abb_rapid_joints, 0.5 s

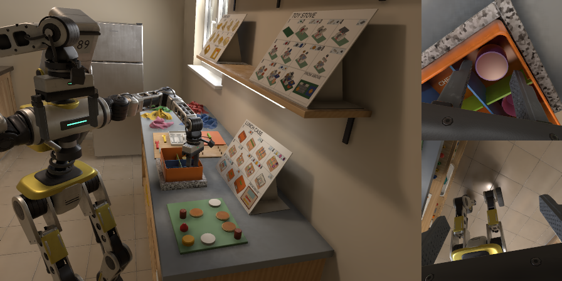R joints 153 27 -129 74 141 -104 34, 422 -198 453, 0 0 -100, 0 -100 0, 110. L joints 70 93 -81 118 -94 79 29, 319 418 80, 0 0 -100, 7 -100 0, 47. Torso joints 388. Base. Camera 1041 -544 697, -51 78 -37, 82 57 7
T_ROB_R: MoveAbsJ [152.6,26.9,-128.9,74.5,141.2,-103.6,34.3], vmax, fine, tool0;
T_ROB_R: g_MoveTo 110.0;
T_ROB_L: MoveAbsJ [69.8,93.1,-81.4,117.7,-94.4,79.0,29.4], vmax, fine, tool0;
T_ROB_L: g_MoveTo 47.5;
Set_torso [388.5];
Set_base [0.0,0.0,0.0];

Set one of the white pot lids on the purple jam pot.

T_ROB_R: MoveAbsJ [152.5,27.3,-129.0,75.4,141.0,-102.9,34.6], vmax, fine, tool0;
T_ROB_L: MoveAbsJ [76.9,82.6,-77.3,116.4,-93.0,88.8,37.3], vmax, fine, tool0;
Set_torso [392.8];
Set_base [-0.1,0.0,0.0];
